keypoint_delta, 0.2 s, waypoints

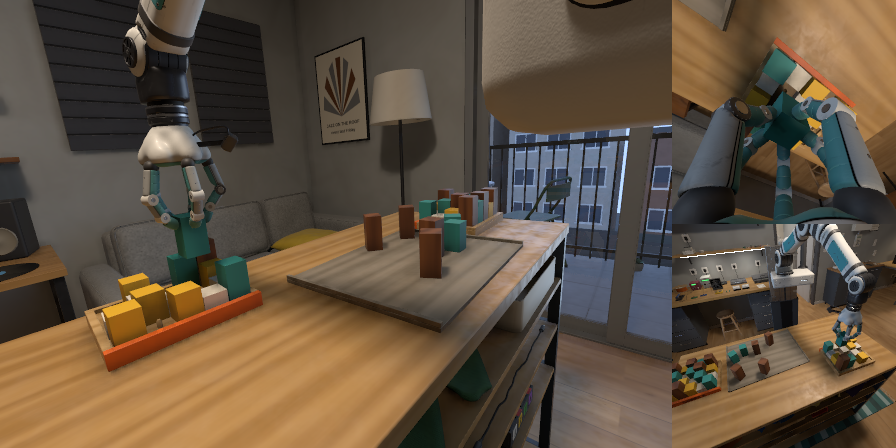R -261 86 529, 0 100 1, -89 0 -45, 37, tips 0 -27 146, 28 -9 146, 16 22 145, -16 21 145, -25 -8 145. Base. Camera 257, -2 22 98, 100 8 0

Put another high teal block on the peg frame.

R500508501487499493511499506t500509496i485505493m492489494r511495496l511497496 B501500500
